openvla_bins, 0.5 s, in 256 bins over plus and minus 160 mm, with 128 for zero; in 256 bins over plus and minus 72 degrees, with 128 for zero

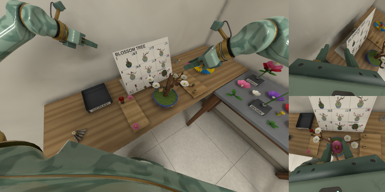R 203 -142 437, -49 8 87, 67 -61 43, 33. L -274 -265 489, 36 -13 92, 88 39 -28, 50. Base. Head 14 54. Camera 583, 0 -58 -81

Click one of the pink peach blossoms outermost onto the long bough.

173 124 199 128 140 145 74 128 128 128 128 128 128 116 128 128 128 128 128
